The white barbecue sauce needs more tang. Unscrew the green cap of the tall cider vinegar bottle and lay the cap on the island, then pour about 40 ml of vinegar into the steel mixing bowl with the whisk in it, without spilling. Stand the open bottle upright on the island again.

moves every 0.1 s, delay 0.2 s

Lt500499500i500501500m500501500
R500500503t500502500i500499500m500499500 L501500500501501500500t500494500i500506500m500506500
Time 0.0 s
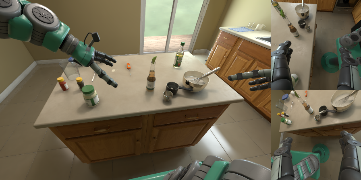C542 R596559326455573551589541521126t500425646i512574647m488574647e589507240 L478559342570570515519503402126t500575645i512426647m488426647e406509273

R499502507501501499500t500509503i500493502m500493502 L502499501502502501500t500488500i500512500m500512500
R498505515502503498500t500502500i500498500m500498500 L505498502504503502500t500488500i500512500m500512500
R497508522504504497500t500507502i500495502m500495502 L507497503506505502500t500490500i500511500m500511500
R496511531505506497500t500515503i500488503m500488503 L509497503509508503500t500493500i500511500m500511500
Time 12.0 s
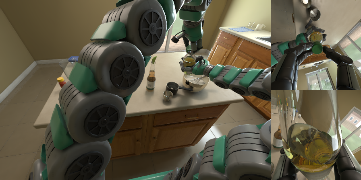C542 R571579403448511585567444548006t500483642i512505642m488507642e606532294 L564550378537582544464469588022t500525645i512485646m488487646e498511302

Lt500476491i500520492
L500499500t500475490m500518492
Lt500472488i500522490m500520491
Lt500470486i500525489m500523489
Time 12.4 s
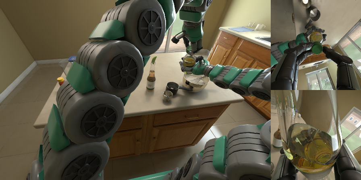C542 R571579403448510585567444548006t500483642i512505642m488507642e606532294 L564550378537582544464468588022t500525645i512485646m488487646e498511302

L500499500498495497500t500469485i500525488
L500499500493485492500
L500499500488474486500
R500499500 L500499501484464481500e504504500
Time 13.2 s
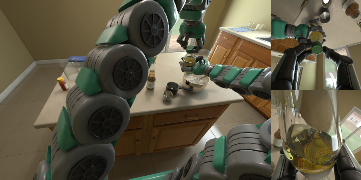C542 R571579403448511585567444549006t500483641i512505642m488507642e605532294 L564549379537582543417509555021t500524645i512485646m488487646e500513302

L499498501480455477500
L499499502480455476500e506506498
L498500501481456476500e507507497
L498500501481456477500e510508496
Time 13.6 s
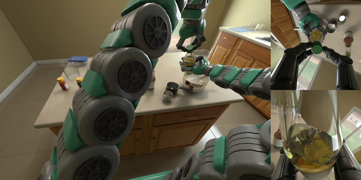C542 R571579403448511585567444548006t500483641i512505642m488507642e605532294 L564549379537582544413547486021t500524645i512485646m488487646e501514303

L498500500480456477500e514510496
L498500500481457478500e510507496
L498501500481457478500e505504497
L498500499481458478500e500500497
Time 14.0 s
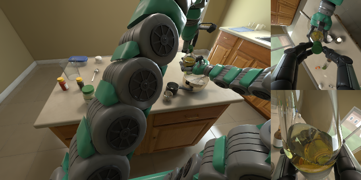C542 R571579403448511585567444548005t500483641i512505642m488507642e605532294 L563549380538582544461557427021t500524645i512485646m488487646e505518301

L498500499482458478500e497498498
L498500499482459478500e499500497
L499500499482459478500e500501498
L499501499482459479500e498499499
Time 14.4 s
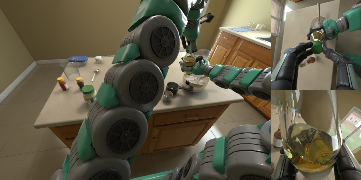C542 R571579403448511585567444548005t500483641i512505642m488507642e605532294 L562549379537582544529535411021t500524644i512485646m488487646e505518301

L499500498482460479500e495497499
L499500498482460478500e498499498
L500500498481458478500e500500497
L500500497481458478500e500499498
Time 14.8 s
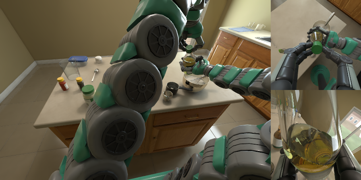C542 R571579403448511585567443548005t500483641i512505642m488507642e605532294 L562549379537582544580495441021t500524644i512485646m488487646e504518300

Ri500493498 L500500498481458478500t500470486i500525488m500524488e498498498
L501500498482459478500e500500498
L501499498483461479500e503501497
L501498497485466482500e508504496
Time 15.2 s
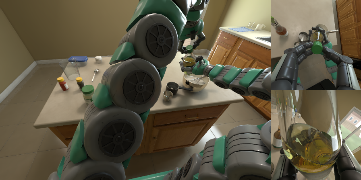C542 R571579403448511585567443548005t500483641i512505642m488507642e605532293 L562550378537582544592461495021t500524644i512485646m488487646e504518299

L499496497488474486500
L499496498493484492500
L500499498497493497500
hold
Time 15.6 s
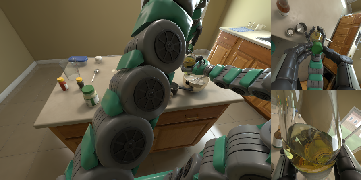C542 R571579403448511585567444548006t500483641i512505642m488507642e606532294 L562548377537582544566443549021t500524644i512485646m488487646e507519298

L500501500
L500501500
L499499499
L498495497
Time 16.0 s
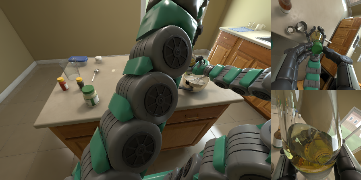C542 R571579403448511585567444548006t500483641i512505642m488507642e606532294 L562548377537582544564443552021t500524644i512485646m488487646e510521297

L494490495
L488486492499501501500e489488496
L479485490498502502500e482484496
L469487490497503503500e475482497
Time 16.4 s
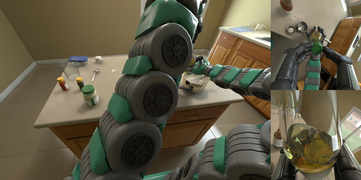C542 R571579403448510585567444548006t500483641i512505642m488507642e606532294 L560545375537582544564443552021t500524644i512485646m488487646e510520296

L463495492496504505500e469483500
L459507496495505507500e462486505
R501499500499501499500 L460519500494506507500e459491511
R504499499498502499500 L466533504494507508500e463500517
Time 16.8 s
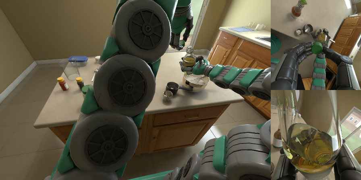C542 R571579403448511585567444548006t500483641i512505642m488507642e606532294 L547542372534585539569449551021t500524644i512485646m488487646e499513295

R509499497496504498500 L469541507493507508500e471507520
R515499496495507497500 L472545508493507508500e479512521
R521500495493510496500 L474549509493507508500e485516521
R527501494491512495500 L475548509494506508500e488518520
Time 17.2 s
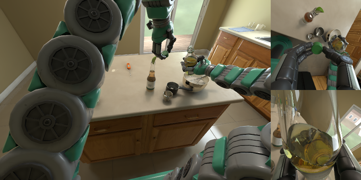C542 R574579402452514587569444547006t500483641i512505642m488507642e605531292 L532557374528592528579462547021t500524644i512485646m488487646e483512302

R531500493490514495500 L476548508494506508500
R534500493489516494500e481483485 L478549507494506507500
R534500493489516494500e479482488 L478550508494506507500
R534502493489517494500e475481496 L480550507495506506500
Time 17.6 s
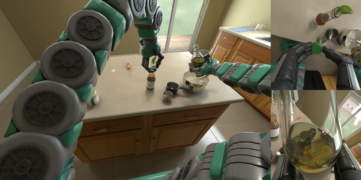C542 R587580399469526592573445540006t500483641i512505642m488507642e600526286 L522578377519597518587475542021t500524644i512485646m488487646e477519311

R534507492488517494500e473482502 L481550507496505506500
R534511492488517494500e477486506 L481550507496505506500
R534516493489517494500e483492509 L481551507496505506500e496522518
R535522494489517494500e495500509 L482551506495505506500e497521519
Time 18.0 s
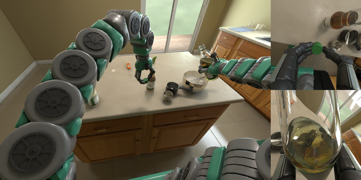C542 R602583396493541591578445531006t500483641i512505642m488507642e593520282 L513600380511599509592487536021t500524644i512485646m488487646e473529319

R531525494490515495500e513511503 L484546505496504505500e499518517
R524522495491513495500e521518499 L488534505498503503500e498515512
R520517497493511496500e516516501 L493526503498502502500e499512508
R517521494491510497500e512514505 L493523502499502502500
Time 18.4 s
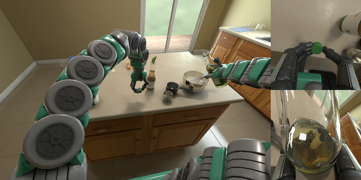C542 R616592394515552584580443521006t500483641i512505642m488507642e595522282 L506620383503600502595496530021t500524644i512485646m488487646e473538326

R520523495491510496500e509513510 L495524501499502502500t500471487i500526487
R526526495491513495500e507512517 L496526501e498510509
R528527495491514495500e506511521 L498525501e498509508
R524524496491512496500e503508522 L499519500500500500500e498508505
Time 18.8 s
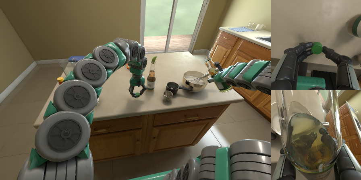C542 R625601392529559575580441515006t500483641i512505642m488507642e603531282 L503631383500600500596500528021t500524644i512485646m488487646e473544330

R519518497493509496500e501504519 L499511500e499505503
R513512497495507497500e500502515 L499506501500500500500e499503502
R507505498496504498500e499500509 L500503500
Re498498506
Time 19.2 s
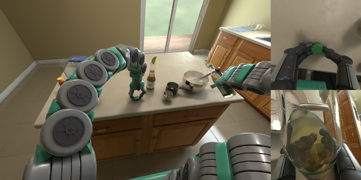C542 R635611390543563564578438509006t500483641i512505642m488507642e606536289 L502638383500600500596500528021t500524644i512485646m488487646e472547332

R501499500e498497503 L500501500
R500499500499501500500e498497502
R500499499499501501500e498497502
R500498499e498497501
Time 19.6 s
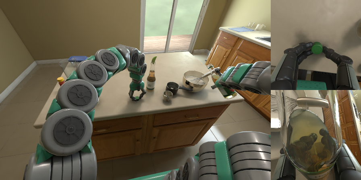C542 R636612390545564562578438508006t500483641i512505642m488507642e607537291 L502638383500600500596500527021t500524644i512485646m488487646e472547332

Re498497501
Re498497501
hold
hold
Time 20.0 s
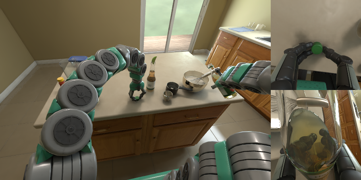C542 R636612390545565562578438508006t500483641i512505642m488507642e606536291 L502638383500600500596500527021t500524644i512485646m488487646e472547332

Lt500484495i500514495m500513495
R500500499498500500500 Lt500499500i500501500m500501500
R501501498497500498500 Lt500501500i500499500m500499500
R501501498496500497500e494495506 Lt500501500i500498500m500498500
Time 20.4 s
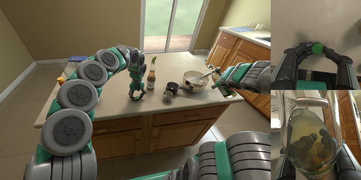C542 R636612390545565561578438508006t500483641i512505642m488507642e606536291 L502638383500600500596500527022t500525645i512485646m488487646e472547332

R501501497495500497500e494494507 L500501500t500501500i500498500m500498500
R501501497495500497500e494494507 L500500500t500501500i500497500m500497500
R501501498495499497500e494495507 L500497500t500509500i500486500m500485500
R501501498495500497500e494495507 L500493500t500517500i500477500m500477500
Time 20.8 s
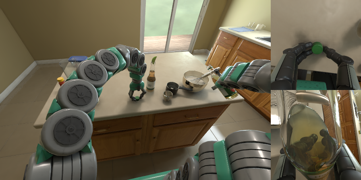C542 R637613389548566558575435511006t500483641i512505642m488507642e605535293 L502638383500600500596500527026t500527645i512483646m488485646e472547332

R502501497496500497500e494495507 L500487499t500518500i500478500m500477500
R502501497495500497500e494496507 L498481498501500499500t500511500i500486500m500485500
R503502496494500496500e493496509 L496474496504500498500t500503500
R502503496493500495500e491496511 L492469493506500498500t500498500m500498500
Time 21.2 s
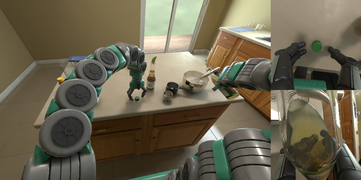C542 R638614388551566555572432515006t500483641i512505642m488507642e603534296 L502634383500600500596500527063t500543645i512463647m488464647e472546332

R502503495492500494500e490496513 L489467488508500497500t500497500
R503502495492500494500e490496513 L487466486510500495500
R502499496492500494500e490495512 L485465482513500494500
R501496497493500495500e490495510 L482465480514500493500
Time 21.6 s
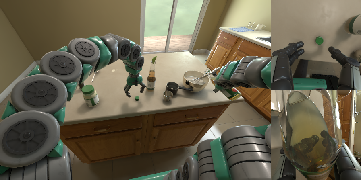C542 R640616386556567549566428522006t500483641i512505642m488507642e600533300 L499622380504599511596493527066t500543645i512459647m488460647e461537325

R501493498494500495500t500523490i500485493m500484493e490495508 L481465480515501492500
R500492498494500496500e491495507 L480465479515501492500
R500492497494500496500 L480465479514500493500
R500492498495500496500 L482466480514500492500
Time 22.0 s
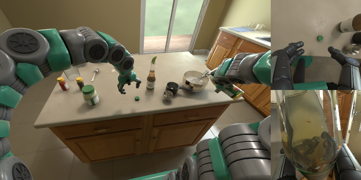C542 R641615385561566544561426527005t500483641i512505642m488507642e597531304 L493608373512594531595480524065t500542645i512459647m488460647e439527310

R500493499495501497500 L484471483512501493500
R500493499496501497500 L486476486510501494500
R500494499497500497500 L491484490507501496500e487492472
R501495499497500498500 L493489494504500497500e495492479
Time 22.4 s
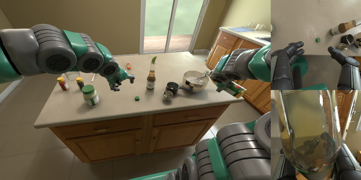C542 R641612384565566538557425533005t500483642i512503641m488506642e594529306 L485593365521583552592466518065t500542645i512459647m488460647e424520290

L497495497
R500498499
L500500499500501500500
hold
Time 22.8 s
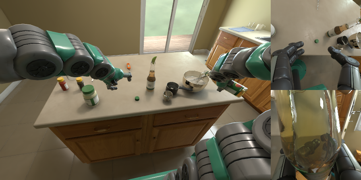C542 R641611384567565536555424535005t500483642i512503641m488506642e592528307 L482589363523579557591462516065t500542645i512459647m488460647e421517281

hold
hold
hold
hold
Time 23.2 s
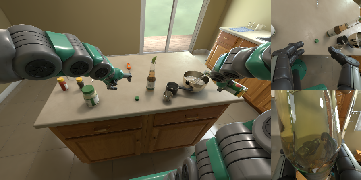C542 R641610384567565536555424535005t500483642i512503641m488506642e592528307 L482589362524579557591462515065t500542645i512459647m488460647e421518281

hold
hold
hold
hold
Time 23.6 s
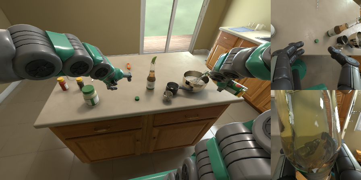C542 R641610384567565536555424535005t500483642i512503641m488506642e592528307 L482589362524579557591462515065t500542645i512459647m488460647e421518281

hold
hold
hold
hold
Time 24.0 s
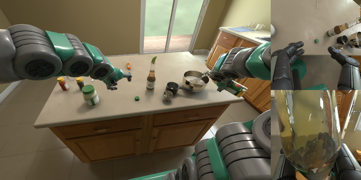C542 R641610384567565536555424535005t500483642i512503641m488506642e592528307 L482589362524579557591462515065t500542645i512459647m488460647e421518281

hold
hold
hold
hold
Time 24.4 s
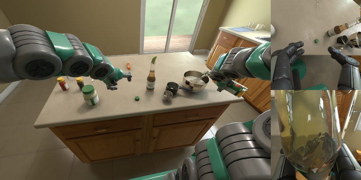C542 R641610384567565536555424535005t500483642i512503641m488506642e592528307 L482589362524579557591462515065t500542645i512459647m488460647e421518281

hold
hold
hold
hold
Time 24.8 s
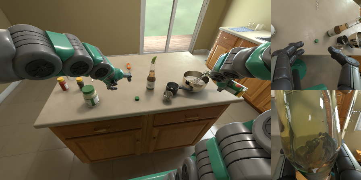C542 R641610384567565536555424535005t500483642i512503641m488506642e592528307 L482589362524579557591462515065t500542645i512459647m488460647e421518281

hold
hold
hold
hold
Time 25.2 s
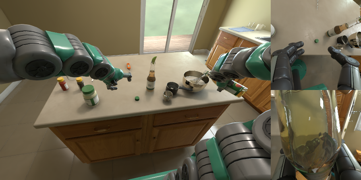C542 R641610384567565536555424535005t500483642i512503641m488506642e592528307 L482589362524579557591462515065t500542645i512459647m488460647e421518281

hold
R499501500501500502500
R498504501503500504500
R497507502506500506500
